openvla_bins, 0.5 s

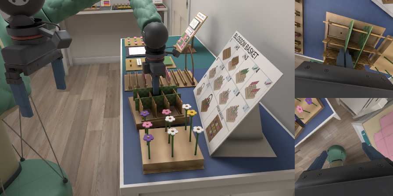R -218 -4 534, 3 87 49, -26 48 -84, 110. L 31 -29 943, 2 87 49, 21 47 -86, 2. Camera 516, -3 -87 -48

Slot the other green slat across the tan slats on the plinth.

128 128 128 128 128 128 255 128 138 133 128 128 128 0
